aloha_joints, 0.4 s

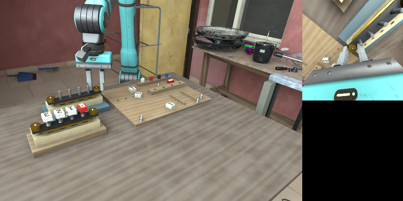R joints 56 8 100 0 73 171, 434 -548 79, 0 0 -100, -73 -68 0, 29. Camera 1017 -971 402, -55 69 -47, 77 64 5
[0.972, 0.131, 1.739, -0.002, 1.270, 2.988, 0.26]

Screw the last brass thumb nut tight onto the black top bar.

[0.972, 0.124, 1.710, -0.002, 1.306, 2.987, 0.26]
